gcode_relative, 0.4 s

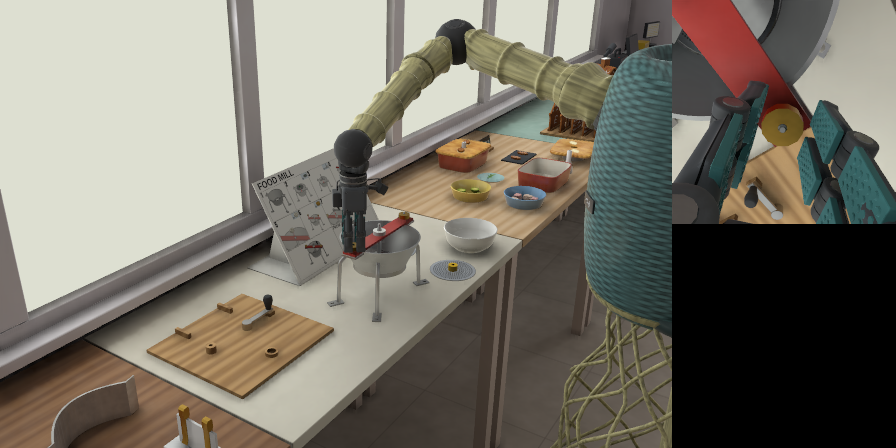R 673 -228 198, 0 0 -100, -14 99 0, 35. Base. Camera 590 1313 916, 7 -91 -40, -100 -7 -2

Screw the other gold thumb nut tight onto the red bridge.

G91 G1 X0.0 Y0.2 Z-0.7 A0.0 B0.0 C16.5 S14.3
